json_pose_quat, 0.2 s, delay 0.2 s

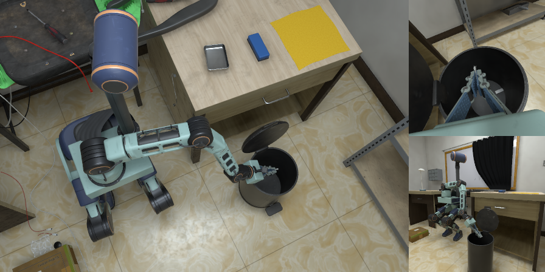R 269 686 366, 13 77 -62, 99 -17 0, 2. Camera 508 117 2010, -31 20 -93, 43 90 5
{"arm": {"position": [0.269, 0.686, 0.366], "rotation": [0.281, -0.690, -0.580, -0.330], "gripper": 0.002}}

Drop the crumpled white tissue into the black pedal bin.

{"arm": {"position": [0.269, 0.686, 0.343], "rotation": [0.278, -0.695, -0.574, -0.333], "gripper": 0.000}}
